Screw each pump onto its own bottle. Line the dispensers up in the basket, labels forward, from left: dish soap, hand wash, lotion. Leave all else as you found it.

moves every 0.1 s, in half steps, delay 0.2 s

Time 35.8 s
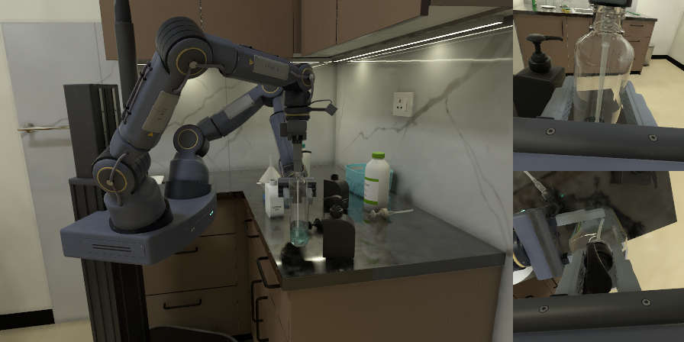C513 R525550473500600499485499401031e463477427 L525571470494509401400501506051e512498564

R484500498
R492498497
R514498498
R506498499
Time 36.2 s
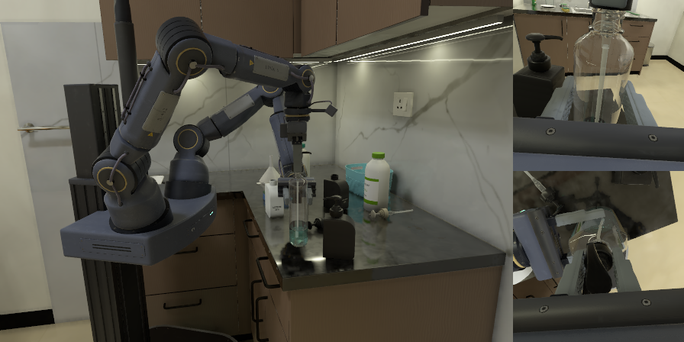C513 R525550473501600500485500401031e463477427 L525571470494509401400500506051e512498564

R485500497
R494498495
R514500498
R513506499
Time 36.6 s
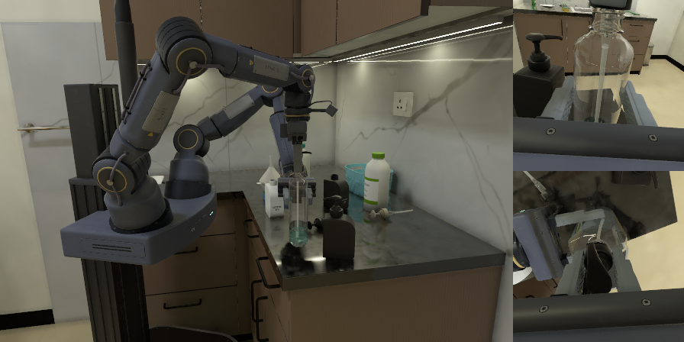C513 R525550473500600500485500401031e463477427 L525571470494510401400500506051e512498564

R497510500
R491510499
hold
hold
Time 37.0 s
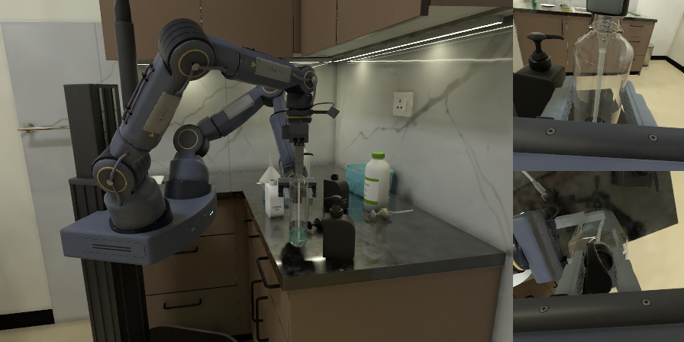C513 R525552473500600499485499401031e464478427 L525571470494509401400500506051e512498564

hold
R498502499
R498506499501508498500
R498506499501544498500
